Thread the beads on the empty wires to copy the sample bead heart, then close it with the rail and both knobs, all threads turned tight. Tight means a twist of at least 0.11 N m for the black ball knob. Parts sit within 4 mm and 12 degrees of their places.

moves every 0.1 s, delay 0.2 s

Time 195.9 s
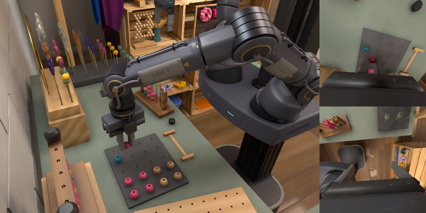C537 R505594526500600500456500590110e581514530 L477635384500600500581500559021e548545375

L513487552
L513487551
L514486552
L513487552
L513486552
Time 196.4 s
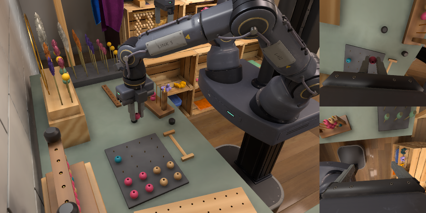C537 R505594526500600500456500590110e580514530 L483629411500600500581500559021e550537387

L513487552
L513487551
L514488552
L513490552
L513493551
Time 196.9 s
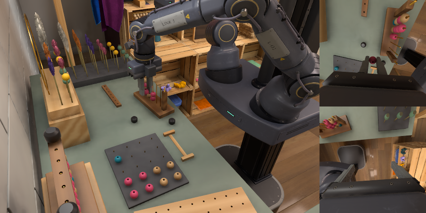C537 R505594526500600500456500590110e580514530 L489622439500600500581500559021e550532400

L511496544
L509499532
L506500518
hold
hold
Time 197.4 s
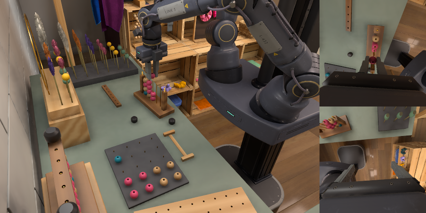C537 R505594526500600500456500590110e580514530 L494621458500600500581500559021e549533411

hold
hold
L501506499
L501514499
L501523499
L502528499
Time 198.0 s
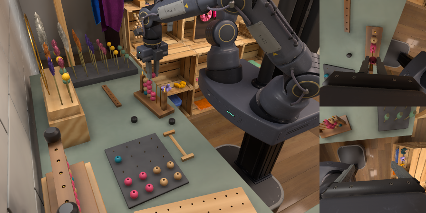C537 R505594526500600500456500590110e580514530 L494623458500600500581500559021e548533411

L502531500
L501527500500500501513
L501517499
hold
L501500500
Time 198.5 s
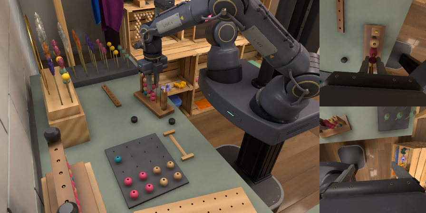C537 R505595526500600500456500590110e580514530 L494637458500600500581500559021e544538413

L501499500
hold
hold
hold
L504484496
L507468490
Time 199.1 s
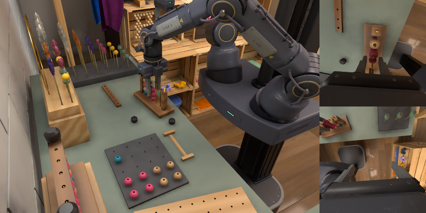C537 R505594526500600500456500590110e580514530 L494637458500600500581500559034e544538413

L510457480
L512459469
L511475457
L511491447500500499500e518489463
L510504442
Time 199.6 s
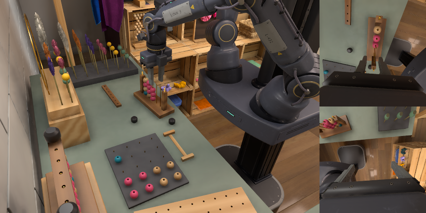C537 R505594526500600500456500590110e580514530 L498620446499600500581501559034e555528403

L509509441
L509515441
L509519444
L509521444
L509521444
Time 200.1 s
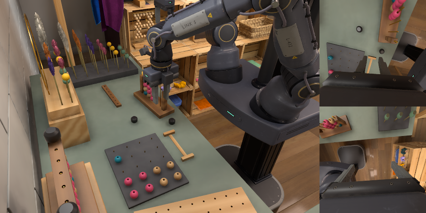C537 R505594526500600500456500590110e580514530 L502626416500600500581500559034e562526385

L510521444
L510522445
L509521446
L508520448
L507518453
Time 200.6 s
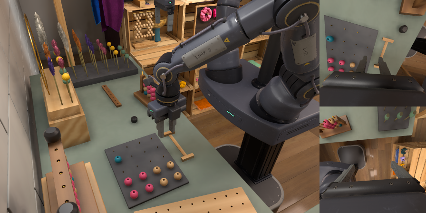C537 R505594526500600500456500590110e580514530 L507638388500600500581500559034e566530372

L506513465
L504507480
hold
hold
hold
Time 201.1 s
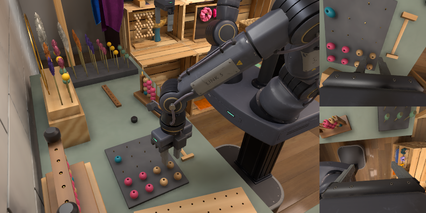C537 R505594526500600500456500590110e580514530 L509644372500600500581500559034e567533365

L501500500
hold
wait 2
L500507500
L500515500
L501518500
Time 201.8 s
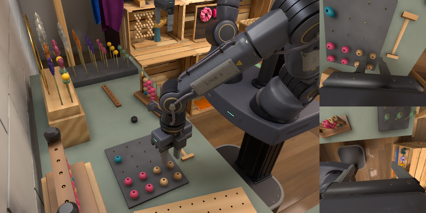C537 R505594526500600500456500590110e580514530 L509645372500600500581500559034e567534365

L501516500
L501509500
hold
hold
L501499500500500500485
